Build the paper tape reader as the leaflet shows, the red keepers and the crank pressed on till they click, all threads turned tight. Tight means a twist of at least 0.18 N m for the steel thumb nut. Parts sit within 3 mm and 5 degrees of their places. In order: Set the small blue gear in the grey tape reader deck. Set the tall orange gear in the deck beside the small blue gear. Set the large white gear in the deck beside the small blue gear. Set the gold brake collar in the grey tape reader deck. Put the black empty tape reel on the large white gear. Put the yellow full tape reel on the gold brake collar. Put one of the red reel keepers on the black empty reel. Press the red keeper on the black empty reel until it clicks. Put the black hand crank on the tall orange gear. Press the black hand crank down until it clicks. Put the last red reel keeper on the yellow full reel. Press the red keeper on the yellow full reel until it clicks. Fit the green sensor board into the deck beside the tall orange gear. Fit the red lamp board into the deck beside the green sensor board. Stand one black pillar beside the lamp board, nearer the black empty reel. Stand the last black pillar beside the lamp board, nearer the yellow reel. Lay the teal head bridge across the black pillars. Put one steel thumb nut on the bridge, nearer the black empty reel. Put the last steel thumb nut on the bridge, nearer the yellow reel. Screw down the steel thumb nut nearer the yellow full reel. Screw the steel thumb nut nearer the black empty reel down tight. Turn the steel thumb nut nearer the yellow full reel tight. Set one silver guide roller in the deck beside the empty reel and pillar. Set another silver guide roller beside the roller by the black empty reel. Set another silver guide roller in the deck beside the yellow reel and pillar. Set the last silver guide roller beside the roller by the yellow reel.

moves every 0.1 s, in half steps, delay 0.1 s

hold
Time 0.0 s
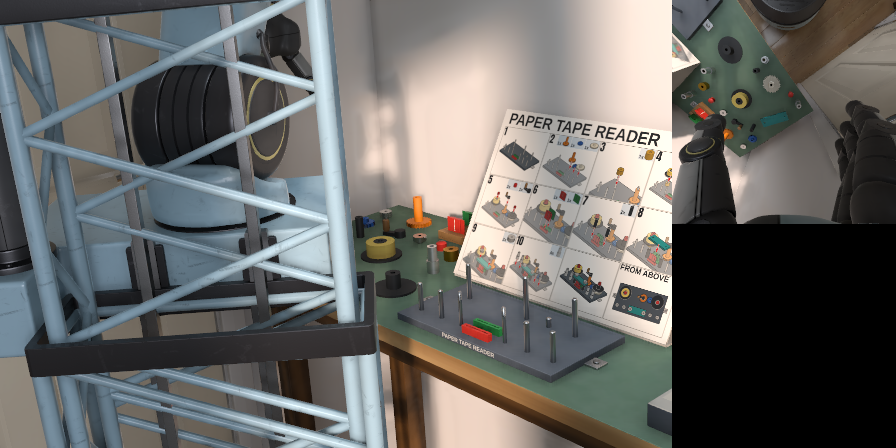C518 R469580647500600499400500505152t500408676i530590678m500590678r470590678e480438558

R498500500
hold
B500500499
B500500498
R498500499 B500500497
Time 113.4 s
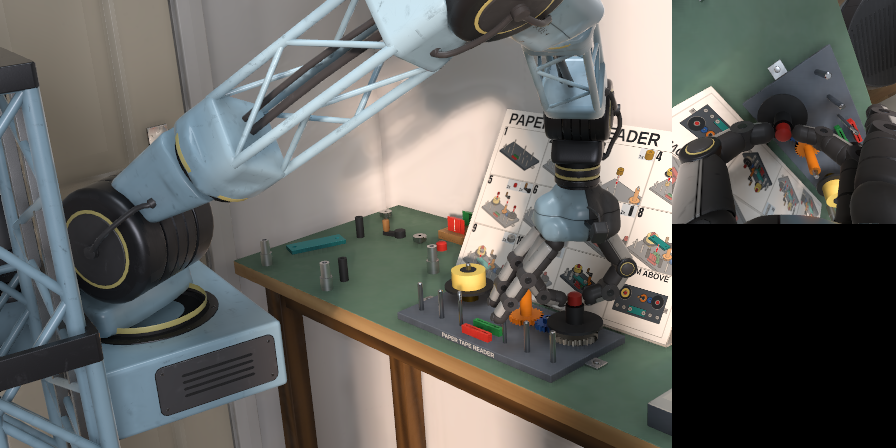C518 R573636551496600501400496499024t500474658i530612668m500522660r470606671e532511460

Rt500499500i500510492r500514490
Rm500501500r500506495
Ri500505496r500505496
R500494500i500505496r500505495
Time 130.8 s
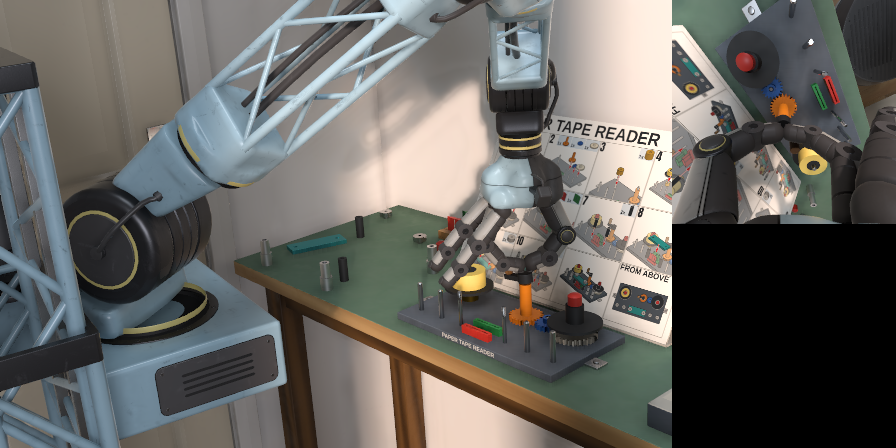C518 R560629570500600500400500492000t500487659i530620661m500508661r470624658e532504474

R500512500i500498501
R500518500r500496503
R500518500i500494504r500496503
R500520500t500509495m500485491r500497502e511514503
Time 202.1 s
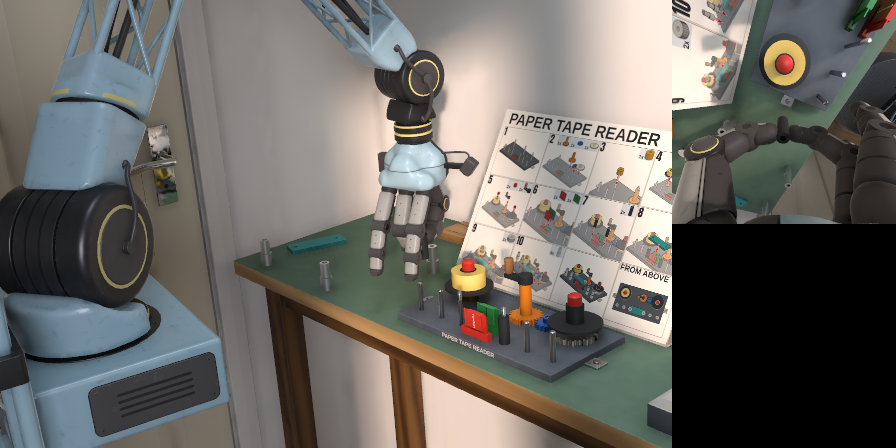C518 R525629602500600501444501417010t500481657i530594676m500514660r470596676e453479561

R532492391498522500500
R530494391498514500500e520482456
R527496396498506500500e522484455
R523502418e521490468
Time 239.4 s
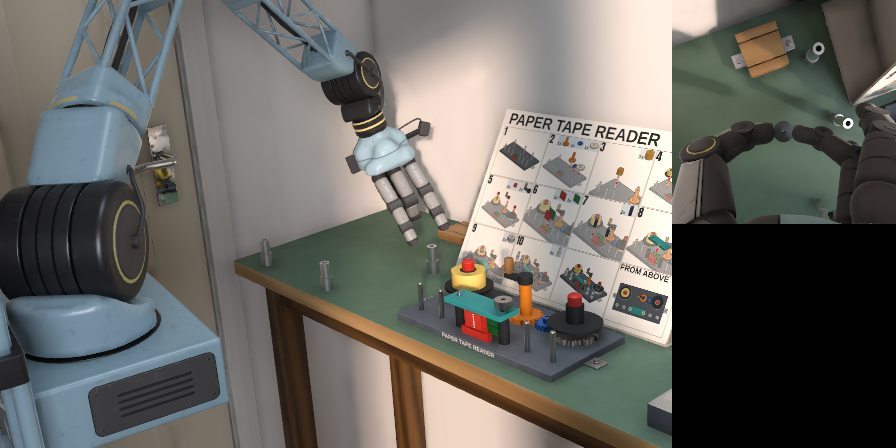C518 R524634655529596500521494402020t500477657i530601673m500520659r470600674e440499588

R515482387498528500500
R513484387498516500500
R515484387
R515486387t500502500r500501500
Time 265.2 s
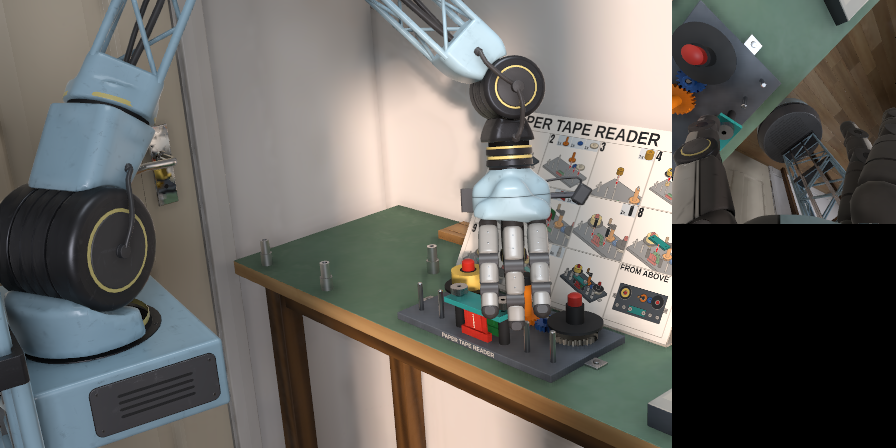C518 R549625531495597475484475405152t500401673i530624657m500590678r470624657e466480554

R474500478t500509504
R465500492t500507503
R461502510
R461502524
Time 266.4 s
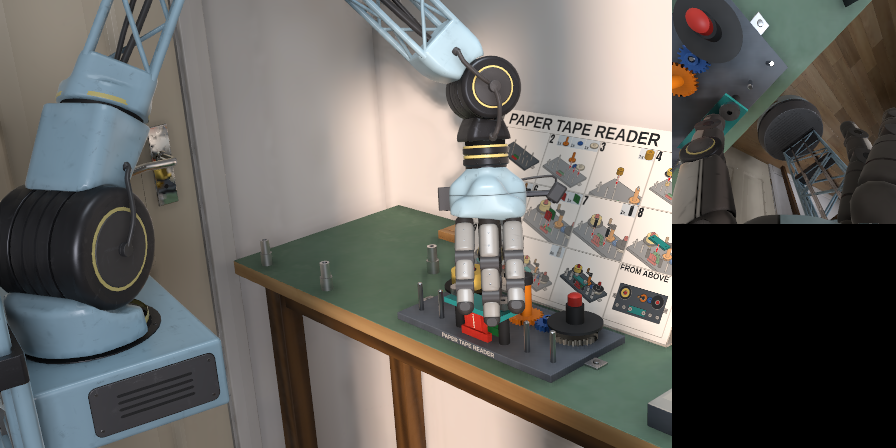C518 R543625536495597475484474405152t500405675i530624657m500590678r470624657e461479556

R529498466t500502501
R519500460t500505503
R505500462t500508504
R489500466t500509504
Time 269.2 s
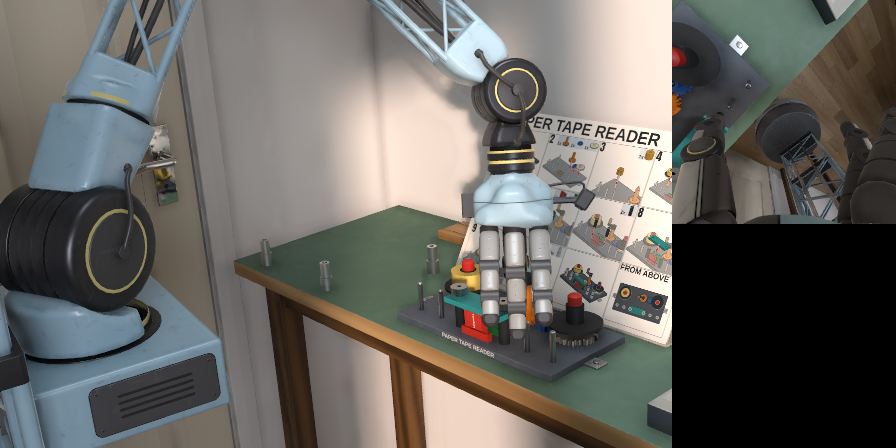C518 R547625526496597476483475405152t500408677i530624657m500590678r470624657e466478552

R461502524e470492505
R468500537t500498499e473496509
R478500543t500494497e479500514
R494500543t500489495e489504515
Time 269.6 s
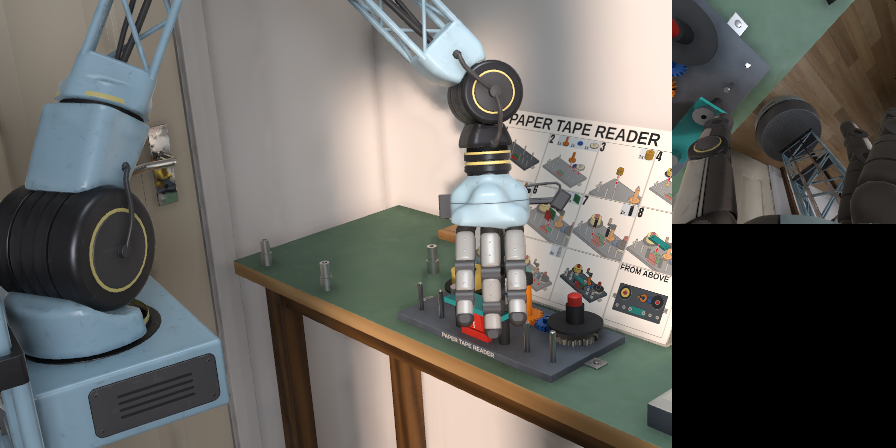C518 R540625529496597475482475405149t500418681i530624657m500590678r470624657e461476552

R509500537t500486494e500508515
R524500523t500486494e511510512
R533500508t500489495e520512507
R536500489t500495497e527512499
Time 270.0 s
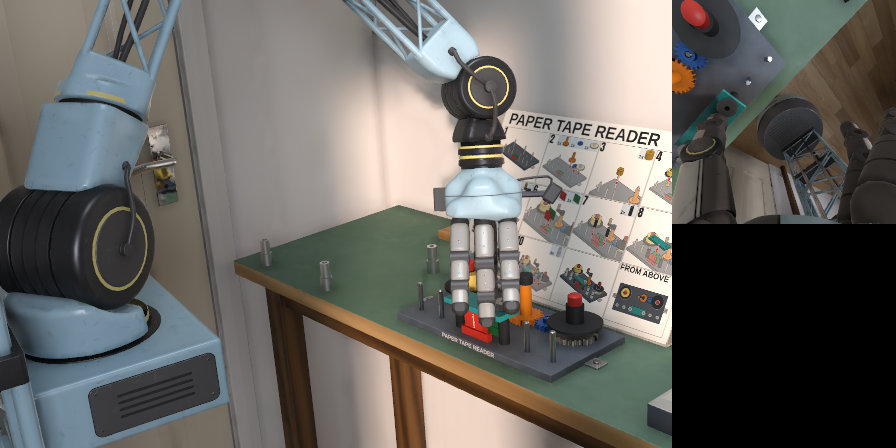C518 R541625536495597475484474405152t500408676i530624657m500590678r470624657e460478555

R535500475t500501501e528510495
R529500466t500504502e524504490
R519500460t500507503e519502487
R505500462t500509504e509496487
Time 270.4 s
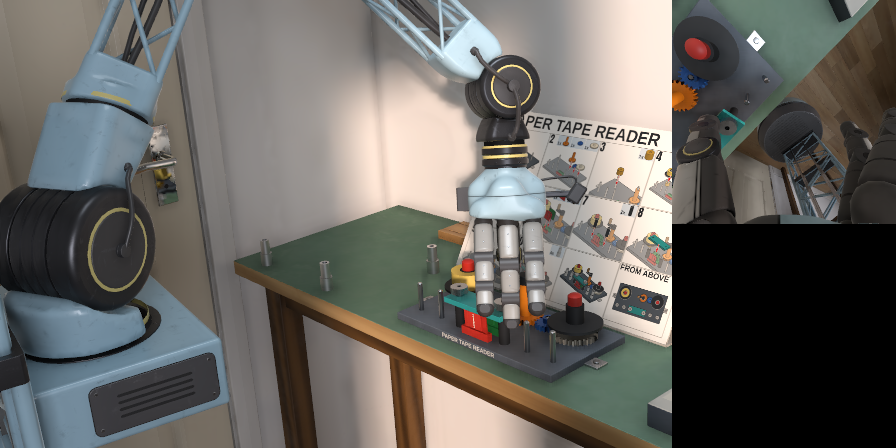C518 R548625533495597475484475405152t500400673i530624657m500590678r470624657e465480555

R489500466t500509504e499494488
R474500480t500508503e488490493
R465502492e481488497
R459502510t500502501e474488502
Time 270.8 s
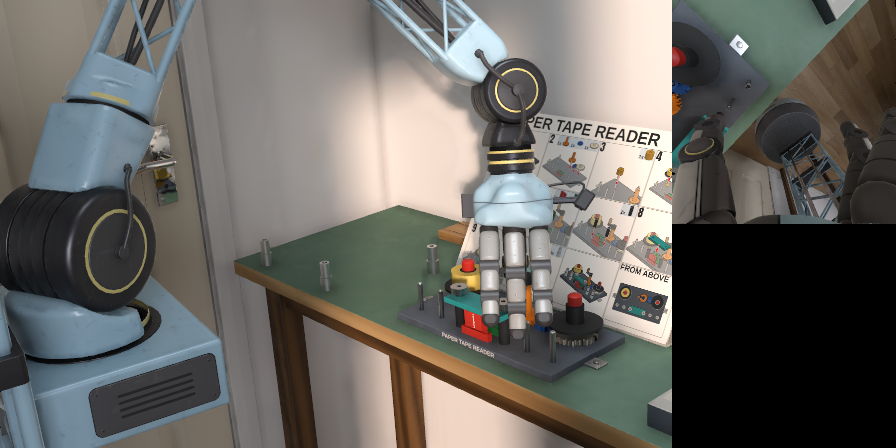C518 R547625526496597476483475405152t500408676i530624657m500590678r470624657e466478552

R461502524t500499500e470492505
R470500536t500496499e473496509
R480500542t500492497
R495500545t500488495
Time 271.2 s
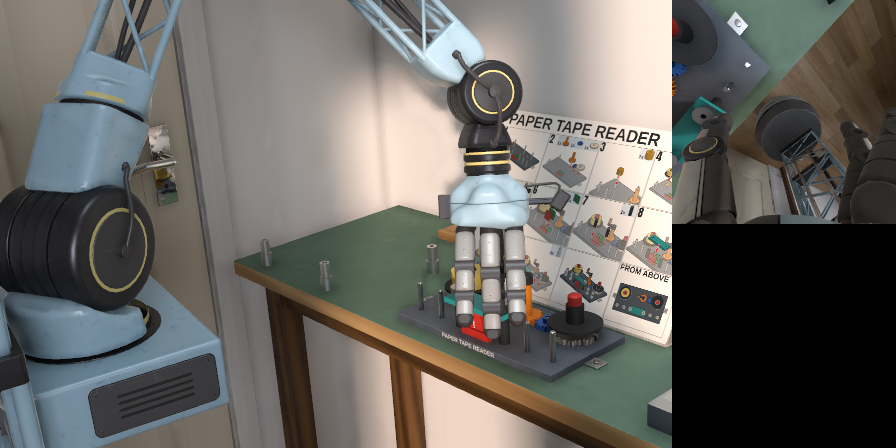C518 R540625529496597475483475405150t500417680i530624657m500590678r470624657e461476552

R512500538t500486494
R524500523t500487494
R533500506t500491496
R536500489t500499500
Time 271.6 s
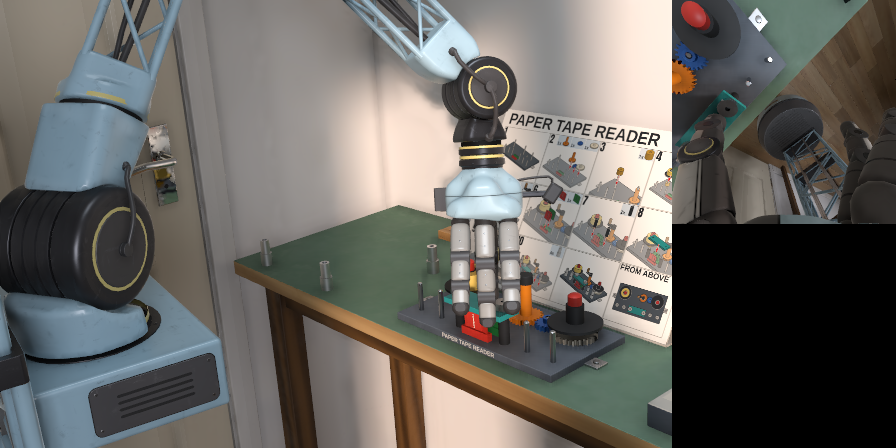C518 R541625536495597475484474405152t500406675i530624657m500590678r470624657e460478555

R535500477t500503502
R529500468t500505502
R519498460t500507503
R504500460t500508503
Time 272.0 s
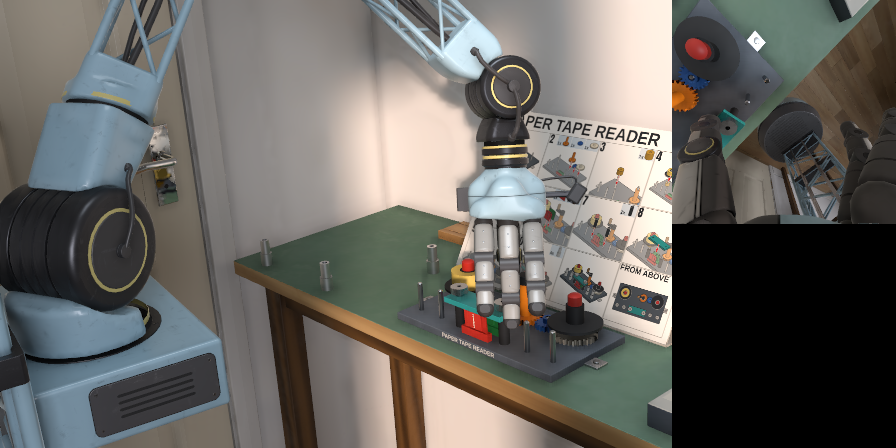C518 R548625533495597475484475405152t500401673i530624657m500590678r470624657e465480555

R489500466t500508504
R474500480t500506503
R465500492t500504502
R451500502
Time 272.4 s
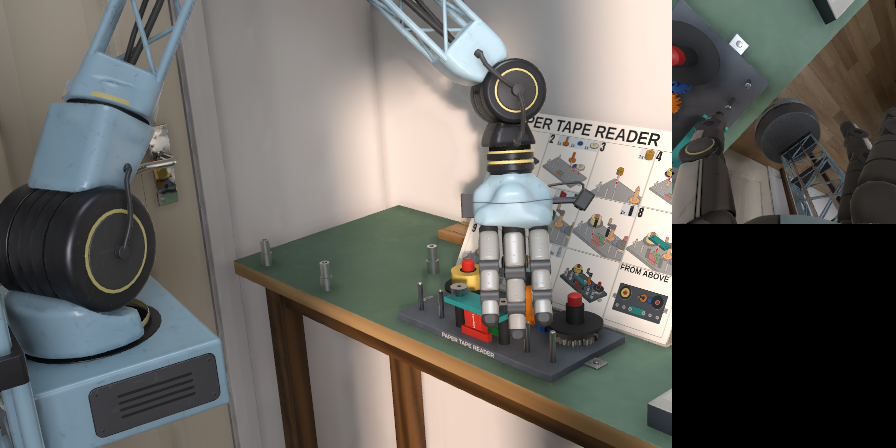C518 R547625526496597476483475405152t500409677i530624657m500590678r470624657e466478552

R444496508t500500499
R462496505t500497499
R484498500t500496498
hold
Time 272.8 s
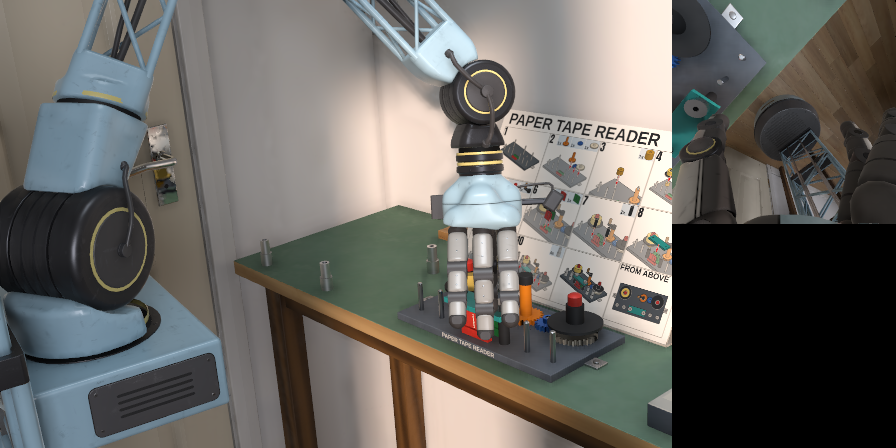C518 R538625527496597475483475405152t500411677i530624657m500590678r470624657e459475551

R500500500
hold
hold
hold
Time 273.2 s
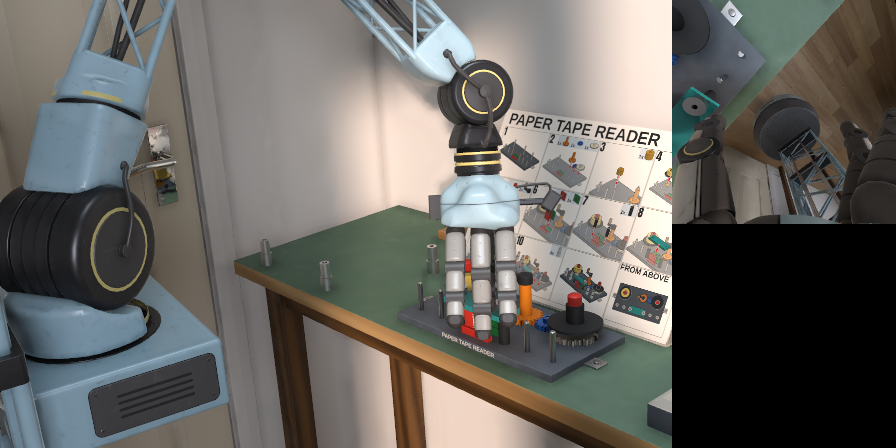C518 R537625527496597475484475405152t500408676i530624657m500590678r470624657e459475551

R500500500
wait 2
R501490504500498500500t500504500m500497500
R500480506502498500500t500508500m500493500
R500482508504496499500t500510500m500490500
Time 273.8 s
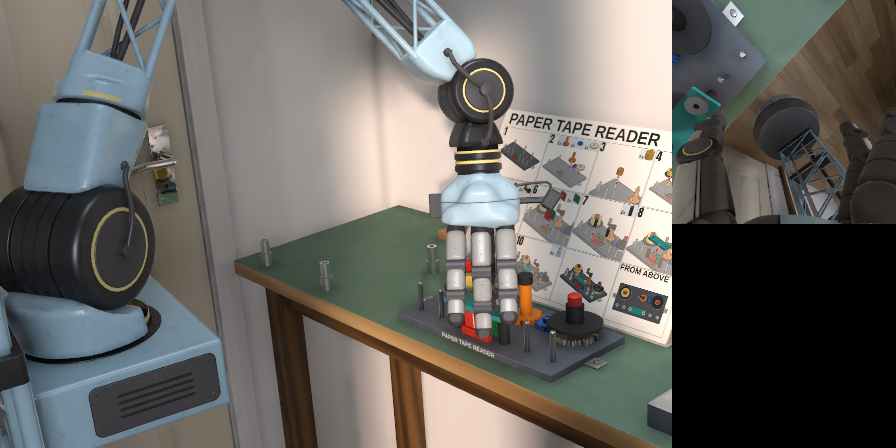C518 R538624527496597475484475405152t500410676i530624657m500588678r470624657e459475551

R502490510504496499500t500511500m500490500
R505498511504494499500t500510500m500490500
R503498514504494499500t500508500m500490500
R503498512504494501500t500506500m500489500
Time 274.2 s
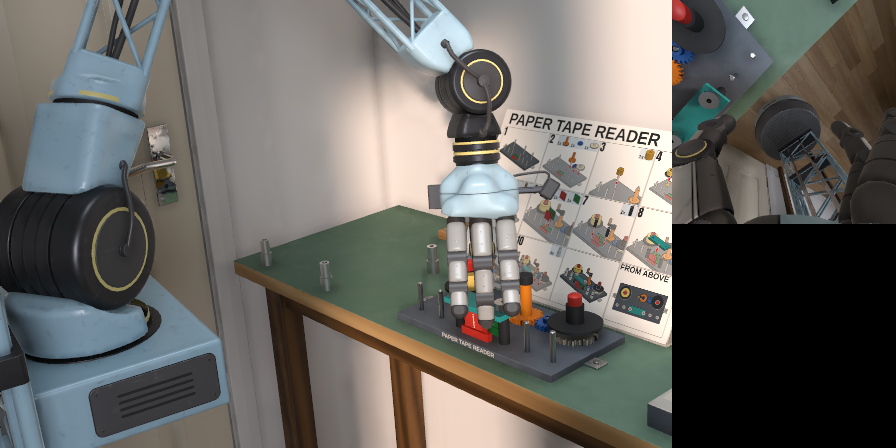C518 R538622529497597478487477403130t500422676i530624657m500575679r470624657e457473548

R505498511504494501500t500506500m500489500
R505500511504496499500t500506500m500489500
R503502512504496499500t500507499m500489499
R503502512504494499500t500508499m500489499
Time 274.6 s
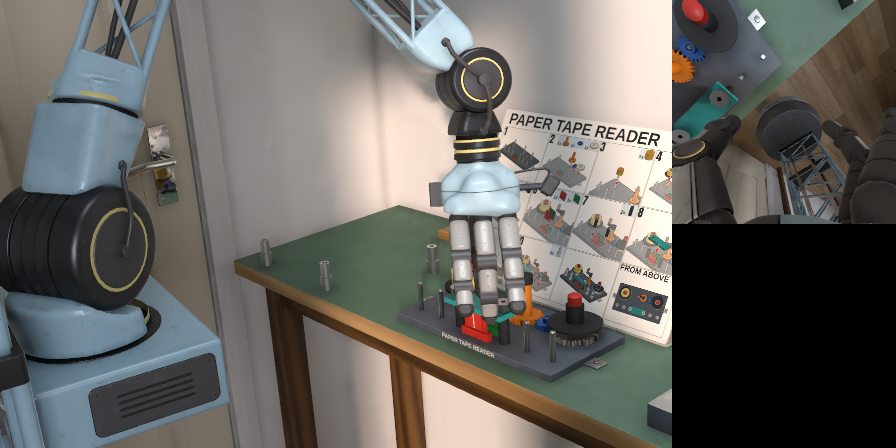C518 R539622532498598480491480402110t500429677i530624657m500562678r470624657e457472547

R505504511504494499500t500508500m500489500
R504504509504494501500t500508500m500489500
R505504511504494501500t500509500m500489495
R507504511504496499500t500509500m500488489
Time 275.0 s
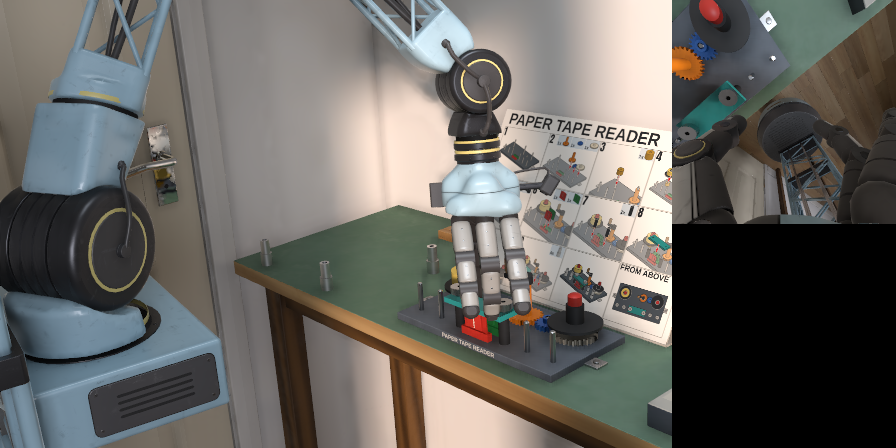C518 R540622534499599483495483402088t500437676i530624657m500549678r470624657e458472546

R505504511504496499500t500509500m500489485
R504504509504494499500t500509500m500490487
R504504509504494501500t500509497m500490492
R504504509504494501500t500510492m500496497
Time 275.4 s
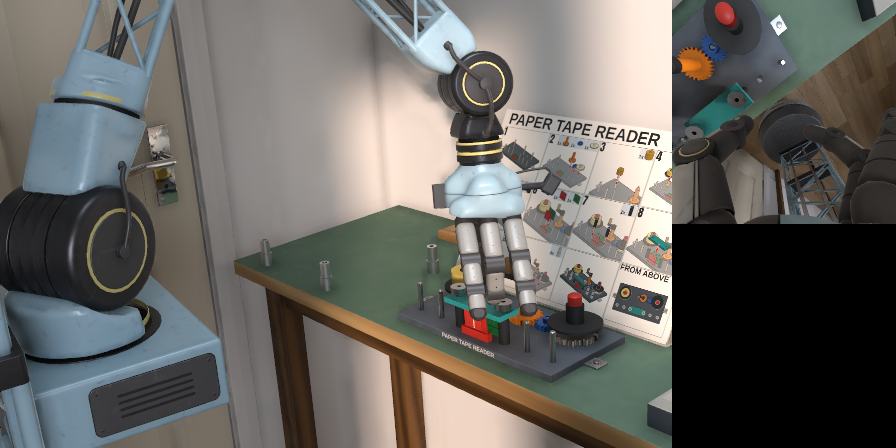C518 R541623536500599485499485401063t500447676i530624657m500534662r470624657e459472545

R504506509506494500500t500511487m500497499
R504506509t500511484m500497500
R504506507504496499500t500511488
R505506511504494499500t500509494
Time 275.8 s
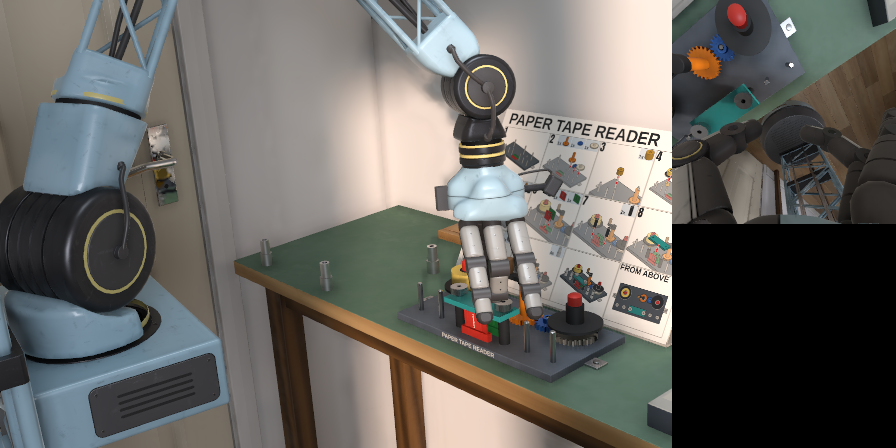C518 R542624538500599489502489401044t500462662i530624657m500529660r470624657e461472544

R505506511504494501500t500503501m500498499
R504504509504494501500t500497505i500496503m500495498r500497503
R504506509504494501500t500496500i500500499m500499500r500501500
R504506509504494499500t500501498i500501499
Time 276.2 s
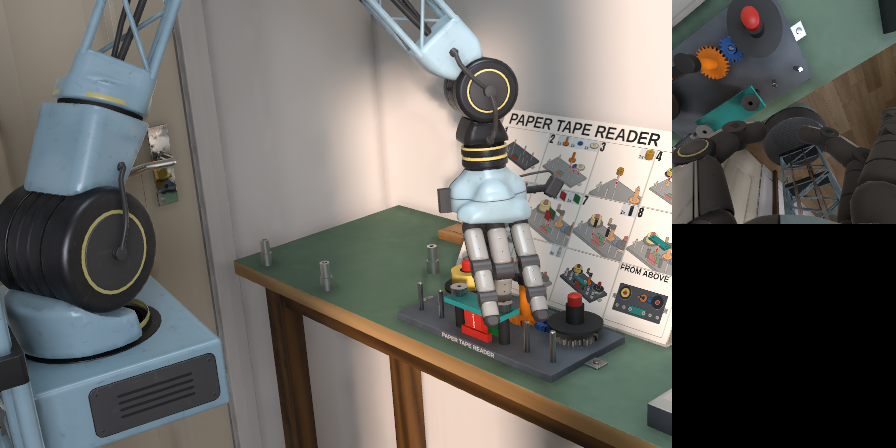C518 R543626541500600491507491401037t500465660i530622659m500526659r470623658e463472543

R505506511504494499500m500502501
R504504509504496501500t500503499
R506504509506496500500t500503500
R506504509506494500500t500504500
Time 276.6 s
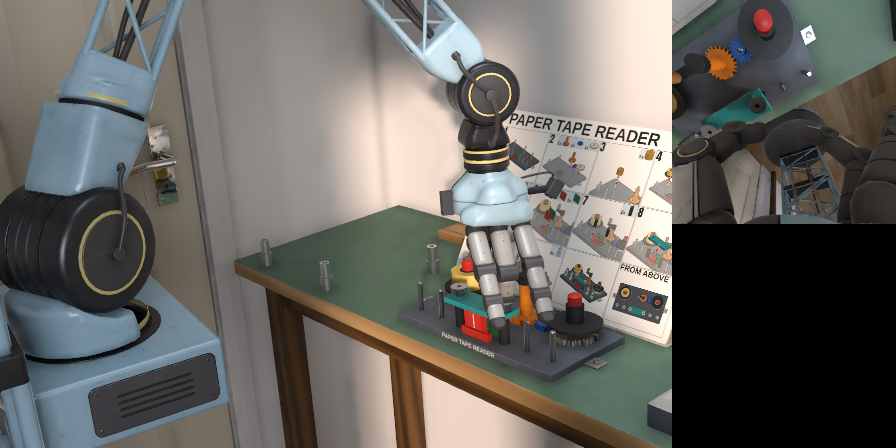C518 R544627543500600494510494401037t500467658i530625657m500527660r470625657e464472542

R505504511t500503500
R505504511504494499500
R505506511504494501500
R504504509504494501500
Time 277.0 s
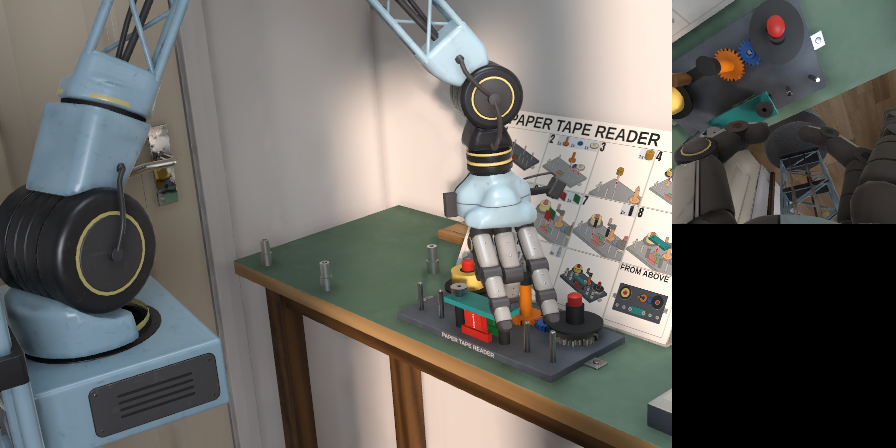C518 R545628545500600497515497401034t500470658i530625657m500527660r470625657e466473541

R505504511504496501500
R503504514
R505504513502498500500
R506504515
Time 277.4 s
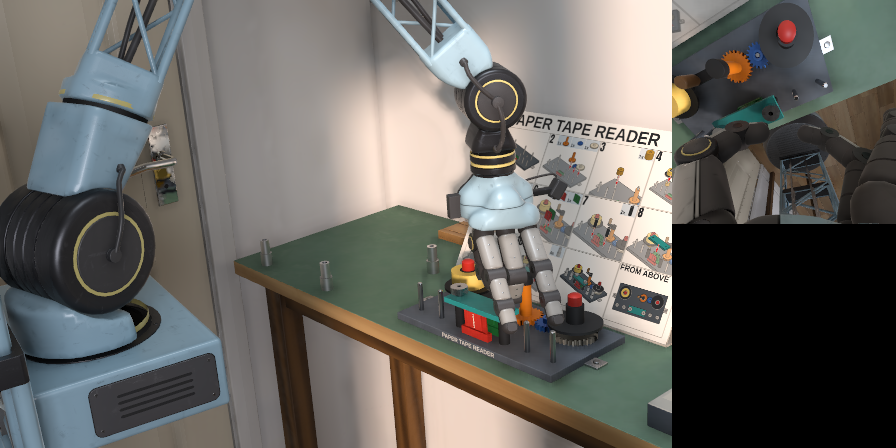C518 R546629548500600500517500401034t500470658i530625657m500527660r470625657e468473540

R506502515
R505502513
R505502511
R503502512
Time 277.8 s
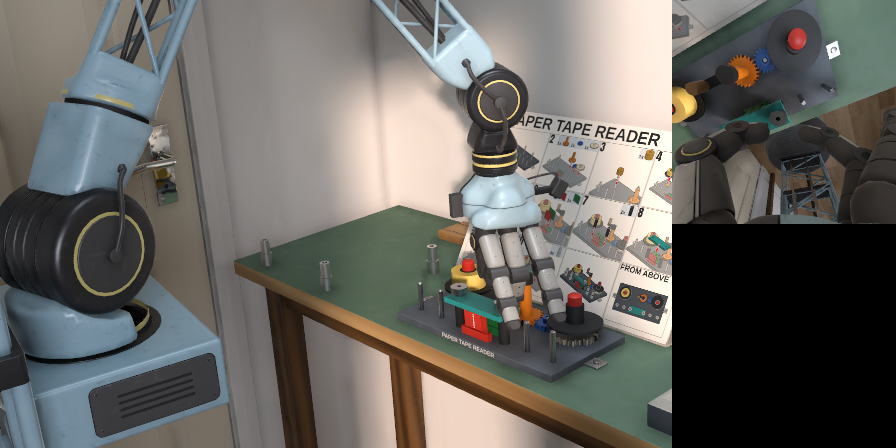C518 R547629550500600500518500402034t500470658i530625657m500527660r470625657e469474542

R503500512
R502502508
R500506502
R500508500
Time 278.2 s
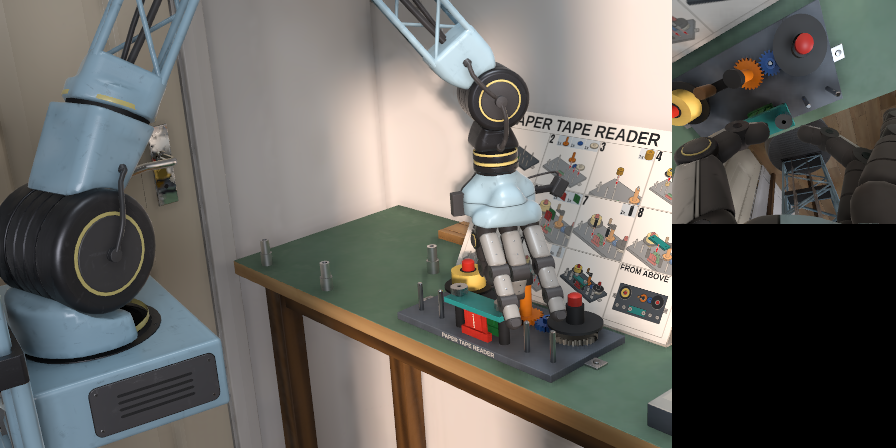C518 R547630552500600500518500402034t500470658i530625657m500527660r470625657e469475543

R500506500
R500504500
hold
hold
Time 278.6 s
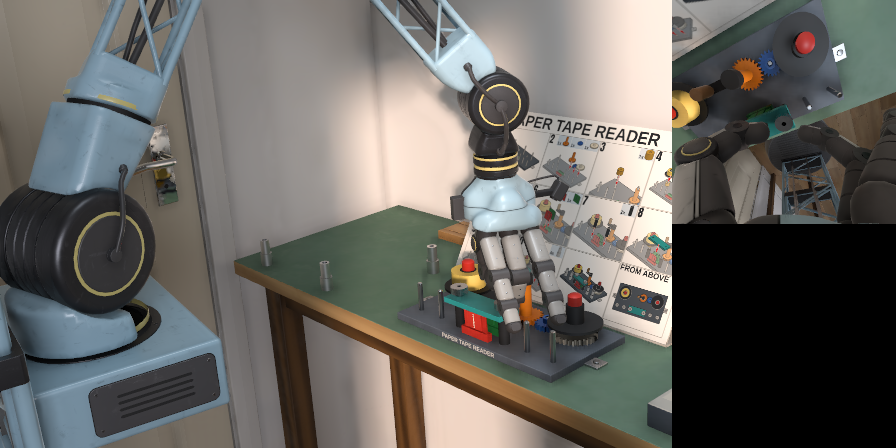C518 R547631552500600500518500402034t500470658i530625657m500527660r470625657e470476543

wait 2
R502508500500500502500
R502518500
R502524500
R500520500
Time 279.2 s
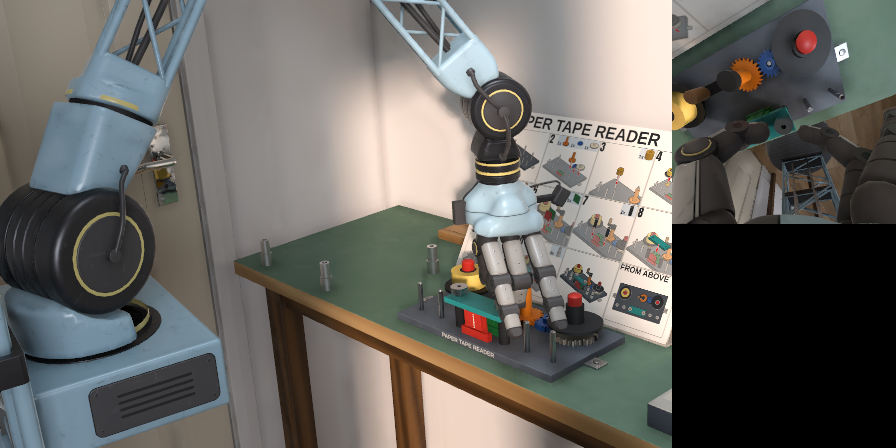C518 R548633552499600500518500402034t500470658i530625657m500527660r470625657e471477544

R500514500
R500510500
hold
hold
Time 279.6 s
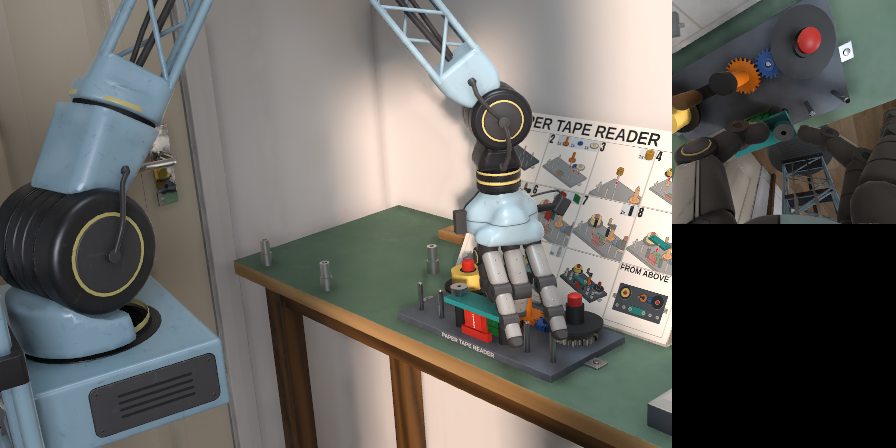C518 R548636552499600500518500402034t500470658i530625657m500527660r470625657e473478545

Rt500501500m500498500
Rt500505500m500495500
Rt500508500m500492500
Rt500511500m500489500
Rt500510500m500495500
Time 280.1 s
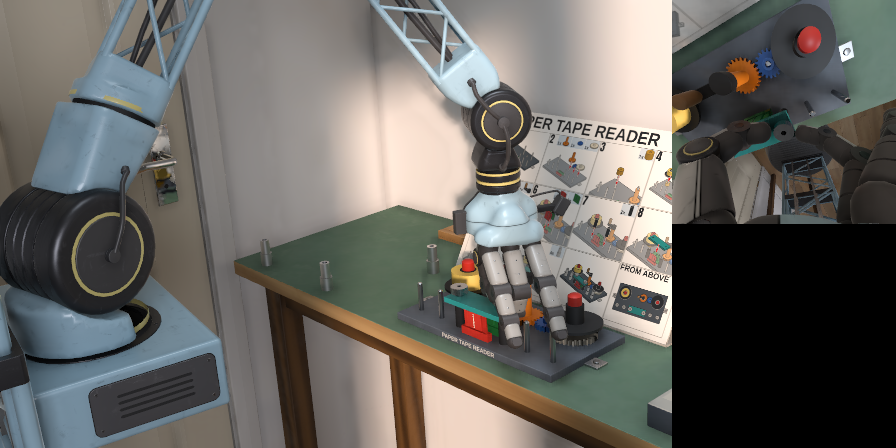C518 R548636552499600500518500402026t500473658i530625657m500523660r470625657e473478545

Rt500500498i500499501m500494497r500499501
Rt500507493i500494505m500481488r500496504
Rt500515488i500493506m500470479r500492507
R500500500500504500500t500518488i500492506m500469478r500491507
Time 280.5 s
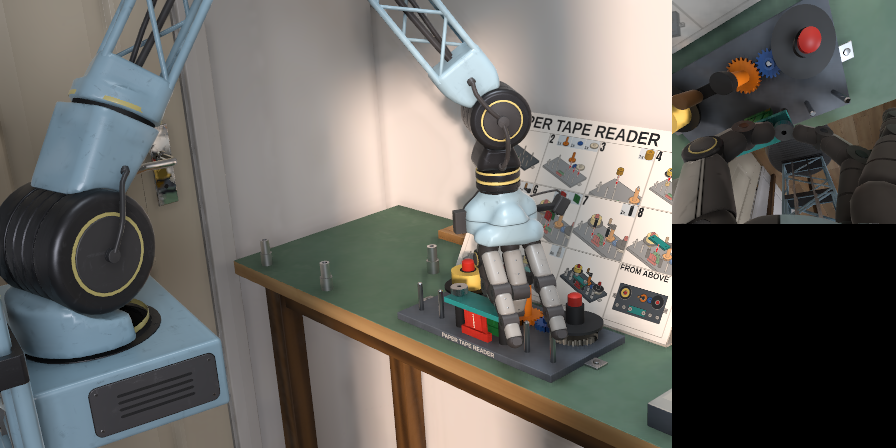C518 R548636552499600500518500402020t500477658i530623658m500520660r470624657e473478545

R498498500500528500500t500520489i500492506m500468479r500492507
R500496500500554500500i500492506r500492506
R500496500500568500500i500492505r500492505
R498498500500570500500i500492505r500492505
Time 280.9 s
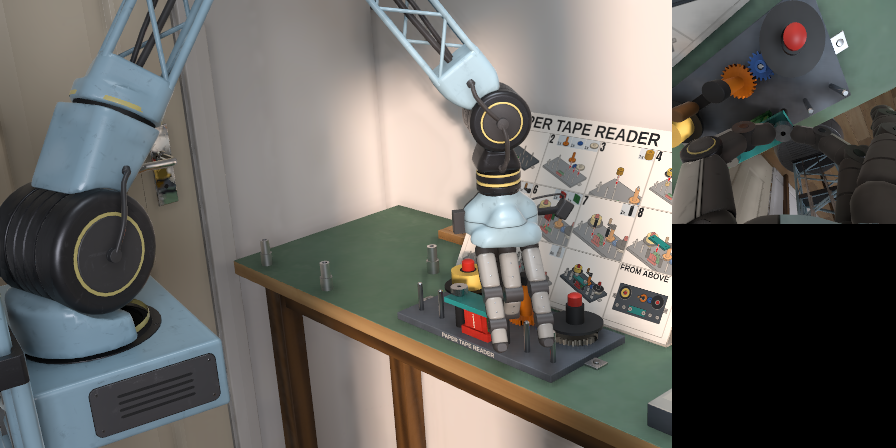C518 R548637552499600501499501400017t500478657i530614666m500518659r470614666e473479547

R500498500500570500500i500492505r500492505
R500498500500572500500i500492505r500492505
R500498500498572500500i500492505r500493504
R500498500498566500500i500492504
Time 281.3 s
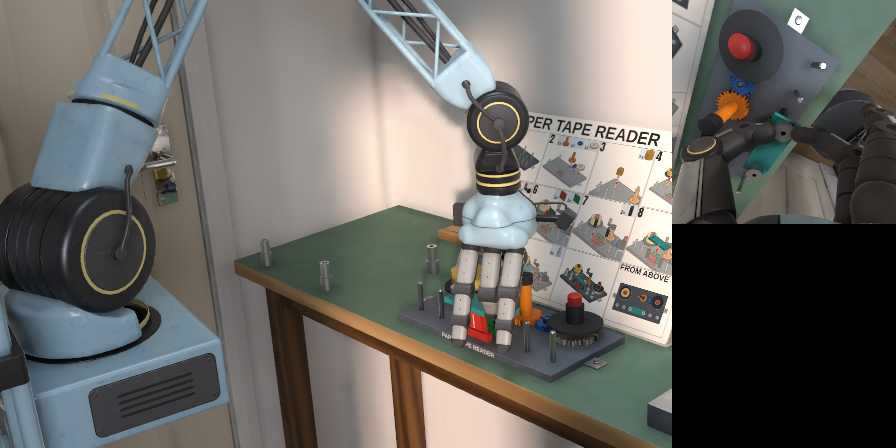C518 R548637552499600501451500413017t500478657i530604672m500518659r470604672e470481553

R500498500500542500500
Rr500497501
Ri500497501
hold
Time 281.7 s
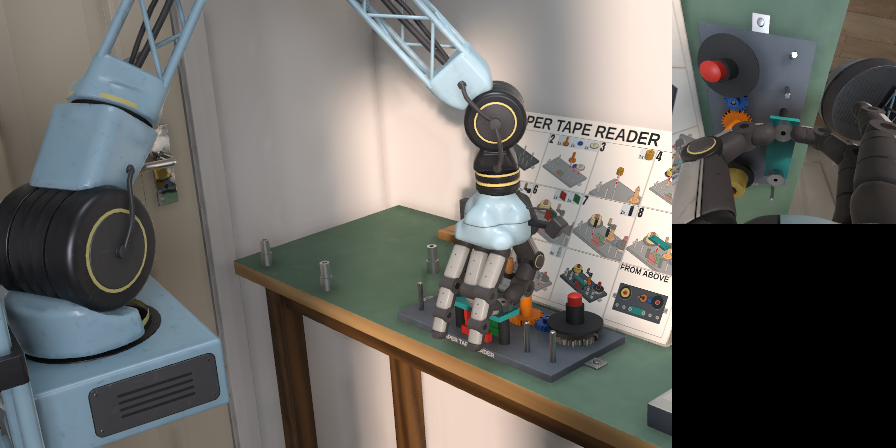C518 R548637553499600501426500433017t500478657i530596676m500518659r470599675e468483558

Rr500497501
hold
R500496498
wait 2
R500496498498522500500
R500496498498544500500
